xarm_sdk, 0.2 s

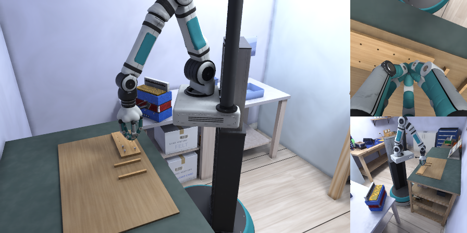R 344 234 924, 0 0 -100, 9 100 -1, 3, tips 0 -9 146, 9 -3 147, 6 8 147, -6 8 147, -9 -3 147. Base. Camera 38 1202 1510, 10 -89 -44, -99 -11 -1
arm.set_servo_cartesian([343.5, 233.9, 924.0, -179.7, -0.1, 175.0])
arm.set_gripper_position(16)
arm.move_thumb(0.0, -9.3, 146.2)
arm.move_index(8.9, -2.9, 146.5)
arm.move_middle(5.9, 7.8, 146.8)
arm.move_ring(-5.6, 7.8, 146.9)
arm.move_little(-8.9, -2.8, 147.5)
base.move(0.0, 0.0, 0.0)

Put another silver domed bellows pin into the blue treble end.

arm.set_servo_cartesian([351.7, 210.6, 946.1, -176.7, -0.8, 175.0])
arm.set_gripper_position(0)
arm.move_thumb(0.0, 0.4, 140.3)
arm.move_index(-5.5, 1.8, 137.2)
arm.move_middle(-3.6, -4.8, 136.9)
arm.move_ring(4.1, -5.2, 136.4)
arm.move_little(8.4, 2.9, 135.8)
base.move(0.0, 0.1, 0.0)
